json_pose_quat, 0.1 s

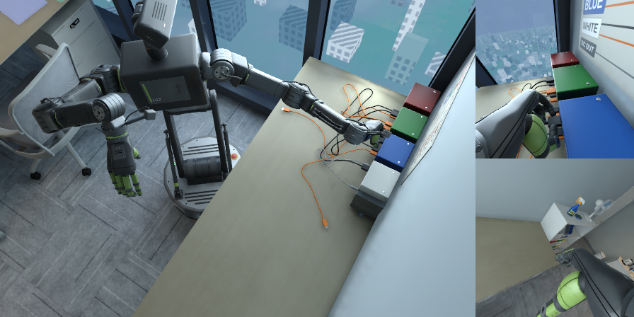R 500 -53 526, 0 0 -100, 100 0 0, 96, tips 15 -12 123, 21 106 124, 4 106 125, -13 107 122, -28 104 102. L 298 804 150, 23 43 -87, 89 -45 1, 6, tips 11 -32 106, 18 -61 111, 7 -45 62, -10 -43 56, -22 -42 51. Base. Camera 990 278 1526, -45 -3 -89, 9 99 -8
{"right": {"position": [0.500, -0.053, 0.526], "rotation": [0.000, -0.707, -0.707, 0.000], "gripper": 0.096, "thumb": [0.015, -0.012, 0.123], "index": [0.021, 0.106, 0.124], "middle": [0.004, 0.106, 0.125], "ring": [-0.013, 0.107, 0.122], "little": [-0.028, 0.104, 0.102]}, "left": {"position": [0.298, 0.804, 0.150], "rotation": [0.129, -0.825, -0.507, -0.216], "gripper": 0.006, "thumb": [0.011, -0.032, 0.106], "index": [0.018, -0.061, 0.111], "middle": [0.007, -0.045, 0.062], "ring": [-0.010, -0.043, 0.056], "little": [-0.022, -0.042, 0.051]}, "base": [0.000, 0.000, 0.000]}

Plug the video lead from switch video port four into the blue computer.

{"right": {"position": [0.501, -0.052, 0.525], "rotation": [0.000, -0.707, -0.707, 0.001]}, "left": {"position": [0.302, 0.810, 0.151], "rotation": [0.129, -0.825, -0.506, -0.219], "gripper": 0.000, "thumb": [0.020, -0.052, 0.094], "index": [0.024, -0.033, 0.090], "middle": [0.007, -0.045, 0.063], "ring": [-0.011, -0.042, 0.056], "little": [-0.021, -0.042, 0.051]}}
